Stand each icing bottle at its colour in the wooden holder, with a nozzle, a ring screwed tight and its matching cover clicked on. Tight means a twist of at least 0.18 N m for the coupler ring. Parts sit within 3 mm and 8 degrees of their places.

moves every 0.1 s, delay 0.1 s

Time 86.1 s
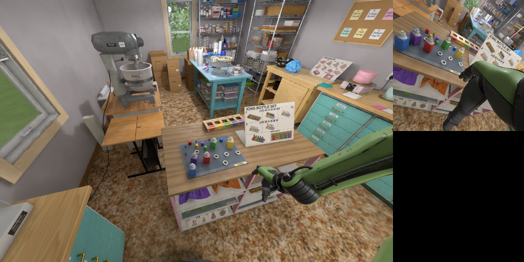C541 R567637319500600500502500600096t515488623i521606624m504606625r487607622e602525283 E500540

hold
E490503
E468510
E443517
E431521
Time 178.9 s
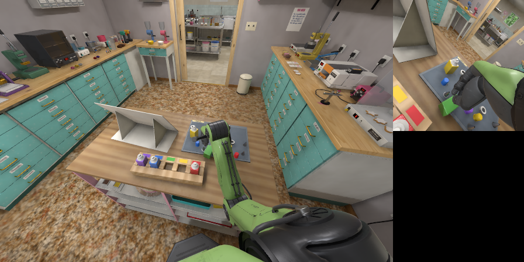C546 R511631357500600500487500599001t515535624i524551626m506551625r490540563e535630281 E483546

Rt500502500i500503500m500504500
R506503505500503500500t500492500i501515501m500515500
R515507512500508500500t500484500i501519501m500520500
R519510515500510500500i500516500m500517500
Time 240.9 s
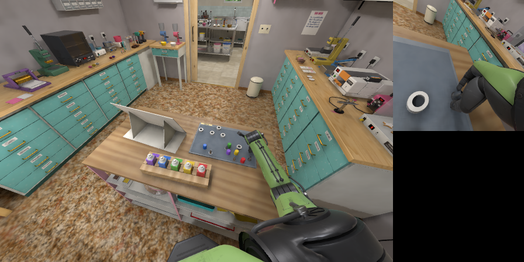C546 R589670373500600500581500559016t515525625i515569626m506543574r490540566e576618284 E483546

Rt500506500i500494500
Rt500505500i500493500
Rt500505500i501493500
Rt500505500i501493500
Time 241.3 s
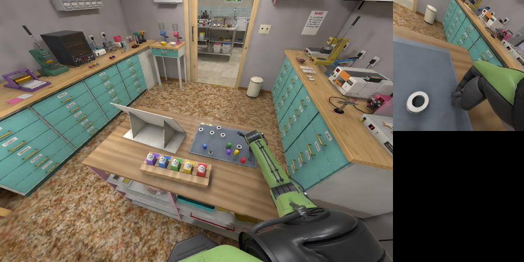C546 R589670373500600500581500559006t515532625i515562626m506543574r490540566e576618284 E483546

Rt500502499i501496499
Rt500506498i501492497m500500498r500500498
Rt501506498m500500497r500500497
Rt501509498i501492498
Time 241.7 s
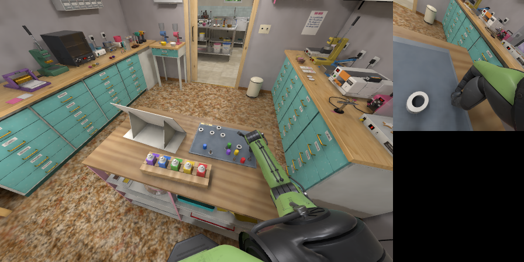C546 R589670373500600500581500559005t515532625i516560626m506543573r490540565e576618284 E483546

Rt501508498m500500497r500500497
hold
Rm500500497r500500497
R500498500
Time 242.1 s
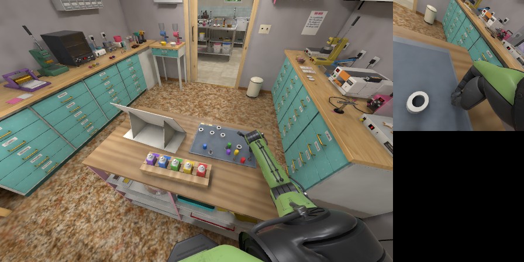C546 R589670373500600500581500559004t515532625i516560626m506544570r490540562e576618284 E483546

R500488500500504500500m500500497r500501498
R498477499500507500500
R489468495
R478467489
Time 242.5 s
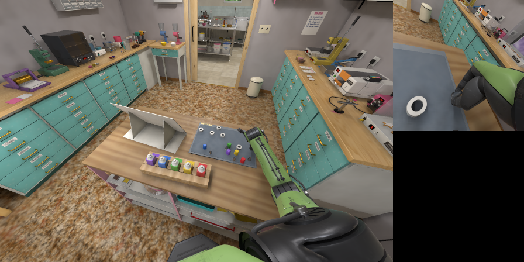C546 R589664373500600500584500554004t515532625i516560626m506544567r490541560e576617284 E483546

R465474482500494500500
R456483478500486500500
R454488477499482500500
R455489478499481500500
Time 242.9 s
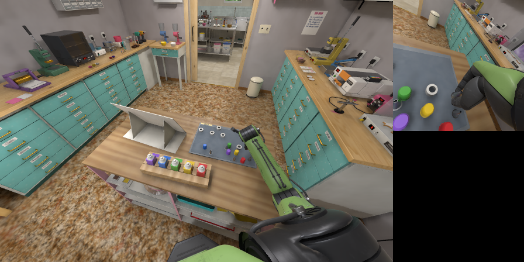C546 R574654365500600501577499564004t515532625i516560626m506544567r490541560e577620280 E483546

R457490479499481500500
R458491480500481500500
R459491481500481501500
R460491481499481501500
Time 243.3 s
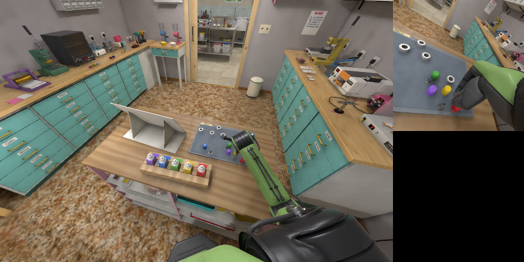C546 R556649357500600501557499582004t515532625i516560626m506544567r490541560e574625273 E483546

R461491481499481500500
R461491482500481500500
R462491482500481500500
R463491481500482500500
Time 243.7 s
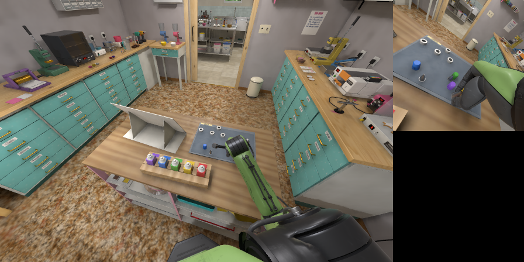C546 R540645349500600501532499595004t515532625i516560626m506544567r490541560e566630268 E483546

R463491481499482500500
R462491482499481500500
R462491483500481501500
R464493482500482501500
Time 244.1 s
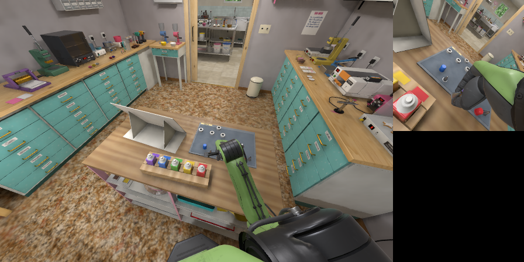C546 R525641342500600500504500600004t515532625i516560626m506544567r490541560e554634264 E483546

R465497482500482500500
R466500483500482500500
R469502485500484500500
R475503488500487500500
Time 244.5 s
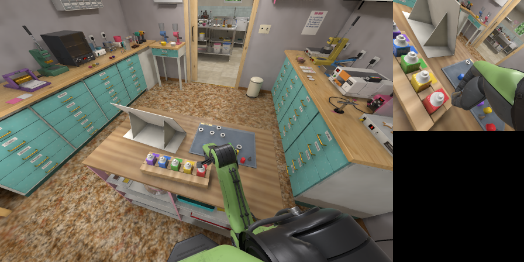C546 R511640335500600500478500598004t515532625i516560626m506544567r490541560e539637259 E483546

R485502493500492500500
R494501497
hold
hold
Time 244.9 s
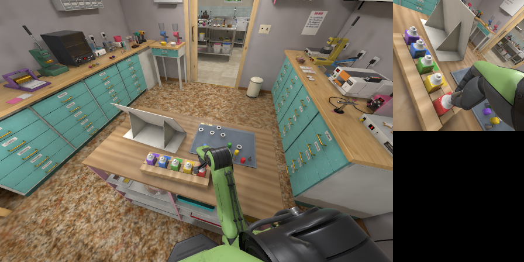C546 R506640332500600501468499595004t515532625i516560626m506544567r490541560e532637255 E483546

hold
R499502500
R499504500499500500500
R500505499
R500505499
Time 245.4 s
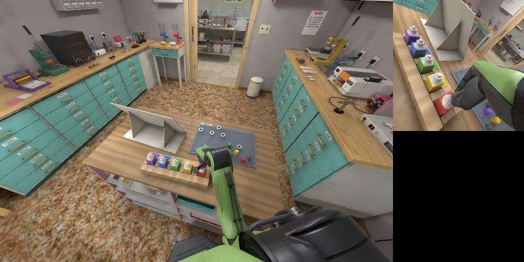C546 R506641332500600500468500595004t515532625i516560626m506544567r490541560e532637255 E483546

R499505500
R499505500
R500505500
R500505500
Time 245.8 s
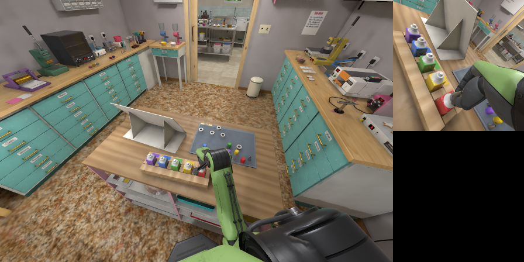C546 R505643332500600500468500595004t515532625i516560626m506544567r490541560e532637254 E483546

R500505500
R500505499
hold
hold
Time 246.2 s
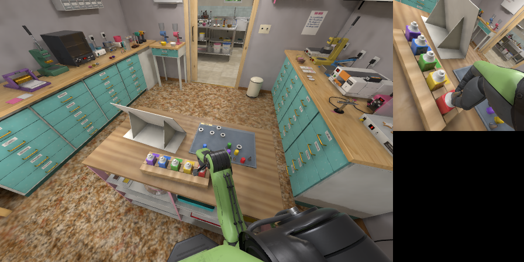C546 R505645332500600500468500595004t515532625i516560626m506544567r490541560e533637252 E483546

hold
R500501500t501504499i501496499
R500500500t500501500i500500501
Rt500498500i500502500
R500497500t500497500i500502499
R500486500t500496500i499503499
R502475501500501500500t500493499i499508499m500500502r500500502
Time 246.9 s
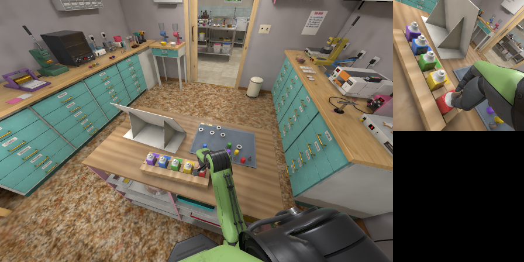C546 R506644332500600500468500595008t515530625i516562626m506544567r490541560e533637252 E483546

R513472505500507500500t500495500r500499504
R527476510500515500500m500500502r500499505
R538489514500521500500t500499500m500500502r500499504
R544502515500524500500m500500502
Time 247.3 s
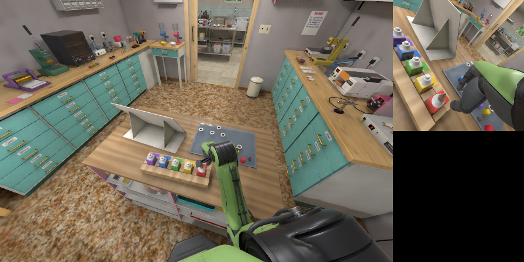C546 R513634335500600500483500599017t515525625i515569625m506544569r490540564e537636261 E483546

R546512515500525500500m500500502
R545516516500524500500i500499500m500500502r500500501
R544519516500523500500m500500502
R545519516500523500500m500500502
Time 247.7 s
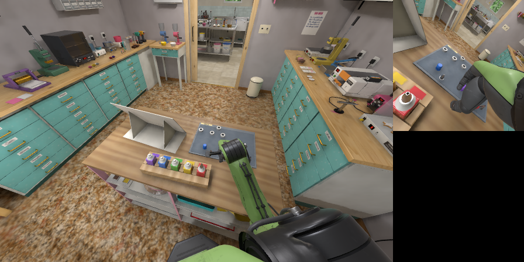C546 R532639341499600500518500598017t515525624i515570625m506543571r490540566e556633265 E483546

R546519515500523499500m500500502
R546519515500523499500m500500502
R545518515501523500500
R545518515501523500500
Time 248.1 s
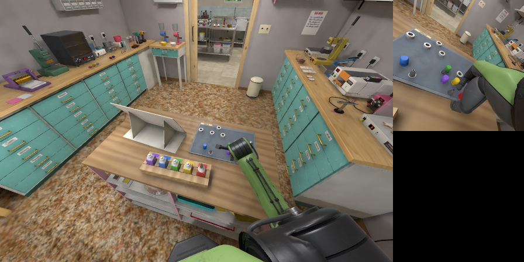C546 R550648347500600500550501587017t515525624i515569625m507543573r490540566e571628266 E483546

R545518515500523499500
R544518516500523499500
R541516514500521500500
R537514512500518499500
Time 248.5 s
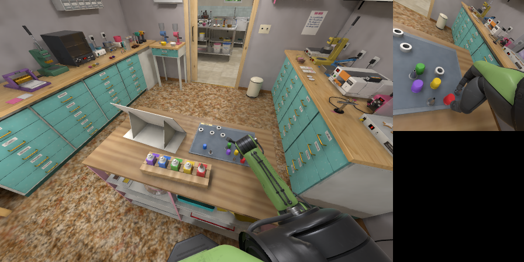C546 R569656353499600500576501565017t515525624i515569625m507543574r490540566e579623269 E483546

R530511509501514499500
R523509506501510500500
R513505503500506500500
R504501501500502500500
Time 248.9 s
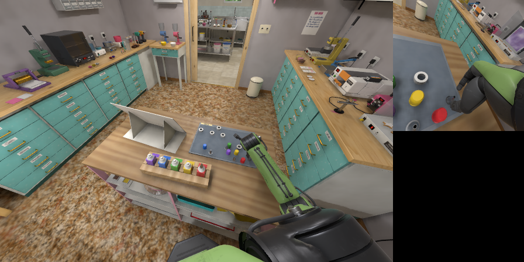C546 R580661357500600500587500549017t515525624i515569625m507543574r490540566e581620273 E483546

hold
hold
hold
hold
R500508499500497500500
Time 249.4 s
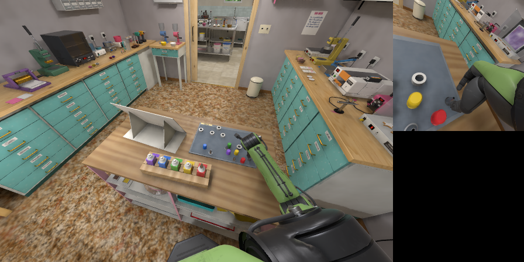C546 R581661357500600500587500549017t515525624i515569625m507543574r490540566e581620273 E483546

R501516498500494500500
R500519498500493500500
R500516499500493500500
R500513500500494500500
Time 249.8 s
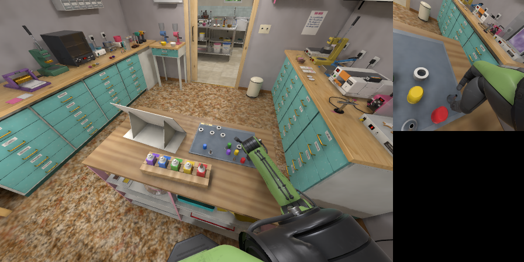C546 R581666357500600500584500555017t515525624i515569625m507543574r490540566e581621271 E483546

R500511500500495500500
hold
hold
R500501500
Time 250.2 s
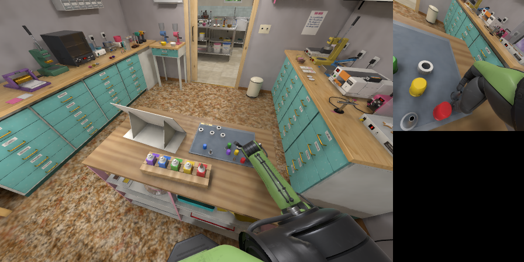C546 R581670357500600500580500560017t515525624i515569625m507543574r490540566e581622269 E483546

hold
Rt500504500i500496500
Rt500505500i500495500
Ri500495500
Rt500504500i501494500
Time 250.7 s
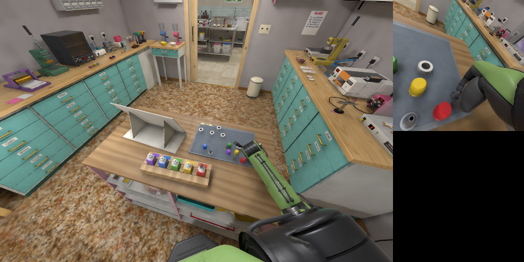C546 R581670357500600500580500560012t515528624i515567626m507543574r490540566e581622269 E483546

Rt500504500i501494500
Ri501493500
Rt500504500i501493500
Rt500499500i500496499
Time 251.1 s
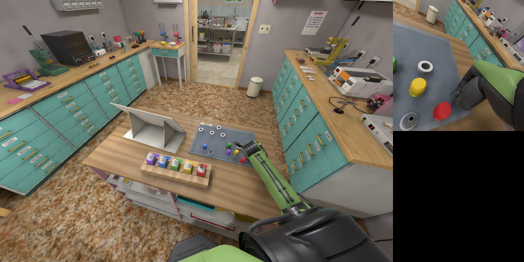C546 R581670357500600500580500560006t515532624i515562626m507543574r490540566e581622269 E483546

Rt501504499i501493498m500500499r500500499
Rt501506498i501493497m500500497r500500497
Rt501509498
Rt500508498m500500497r500500497
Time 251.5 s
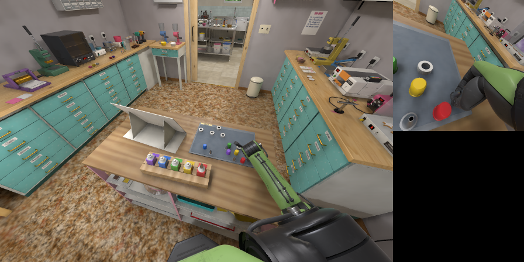C546 R581670357500600500580500560005t515532624i516560626m507543572r490540564e581622269 E483546

Rt500507498m500500497r500500497
Ri501493499m500500497
hold
R499499500500501500500t500506499m500500498r500501498
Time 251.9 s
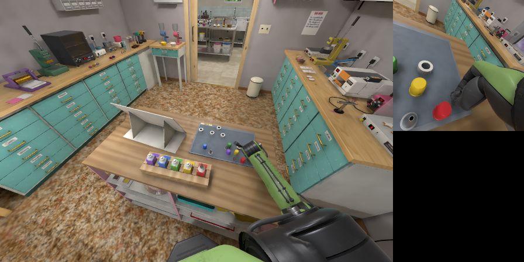C546 R581670357500600500580500560004t515532624i516560626m507543569r490540561e581622269 E483546

R500489500500505500500
R498477500500509500500
R491468500
R482466499500501500500
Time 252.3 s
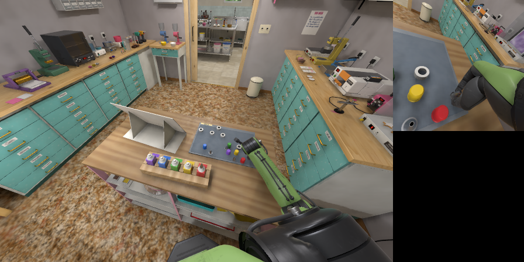C546 R580664356500600500584500554005t515532625i516560626m507544567r490541559e581621270 E483546

R475474498500492500500
R471484498499485500500
R469489497499482500500
R467490497500482500500
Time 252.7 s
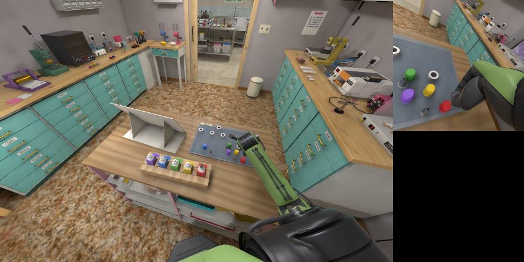C546 R570654356500600500576500565005t515532625i516560626m507544567r490541559e579622272 E483546

R465490497500481500500
R464489498500481500500
R463489498500482500500
R462489497500482501500
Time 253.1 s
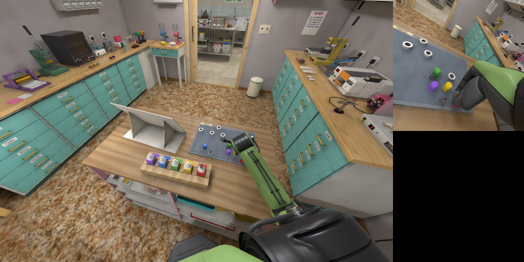C546 R556649355500600500556500583005t515532625i516560626m507544567r490541559e574625271 E483546

R461488497500481500500
R461488497500481500500
R461488497500482500500
R461489497500483501500
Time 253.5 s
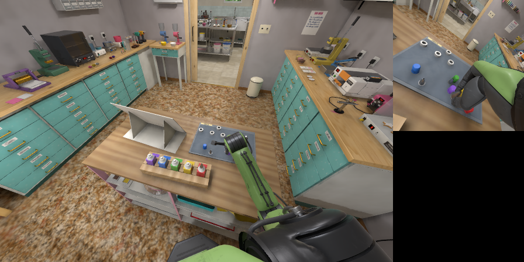C546 R540644354500600500531500595005t515532625i516560626m507544567r490541559e564629271 E483546

R466490497500485501500
R473492497500488500500
R484495498500493500500
hold
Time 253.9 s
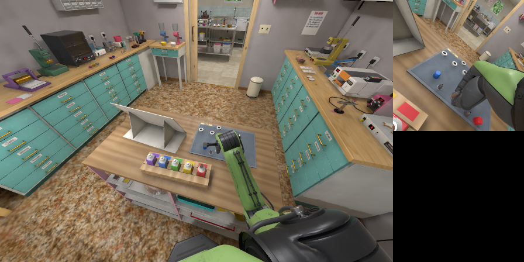C546 R527640353500600500511500599005t515532625i516560626m507544567r490541559e553632273 E483546

hold
hold
B500500503
B500500511
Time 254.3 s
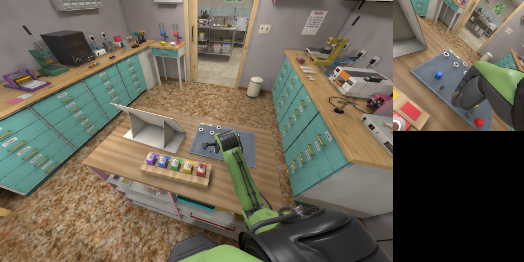C546 R526640353500600500510500599005t515532625i516560626m507544567r490541559e551632273 E483546

B500500525
R499500500 B500500539
B500500551
R498500501 B500500560
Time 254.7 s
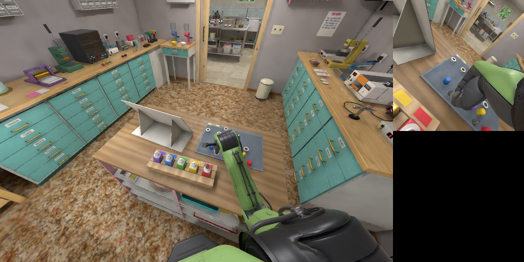C546 R526640353499600500511500599005t515532625i516560626m507544567r490541559e552632272 E483546

B500500568
B500500573
R499500500500500500500 B500500577
B500500578
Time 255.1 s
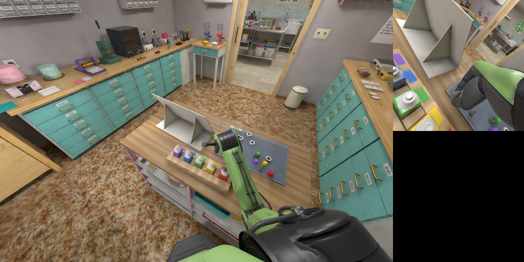C546 R526640353499600500510500599005t515532625i516560626m507544567r490541559e552632271 E483546

B500500577
B500500573
B500500567
B500500558
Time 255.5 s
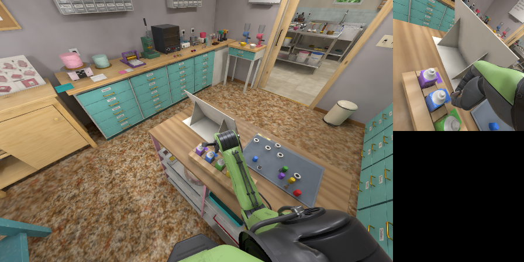C546 R526640353499600500510500599005t515532625i516560626m507544567r490541559e552632272 E483546

R501499499 B500500548
B500500537
B500500524
B500500511
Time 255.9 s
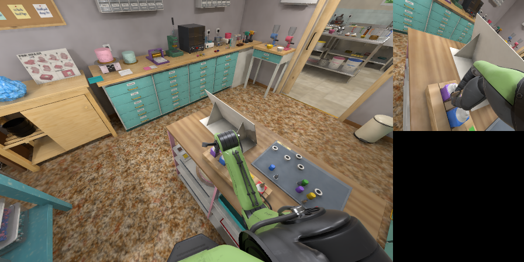C546 R526640353500600500511500599005t515532625i516560626m507544567r490541559e552632272 E483546

R501500500
hold
hold
hold
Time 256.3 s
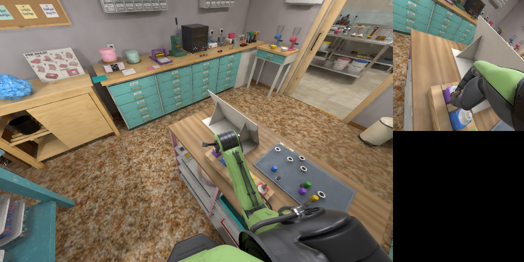C546 R526640353500600500511500599005t515532625i516560626m507544567r490541559e551632273 E483546

R504499511500502500500
R508499521500505500500
R509500524500505500500
R507502519500504500500
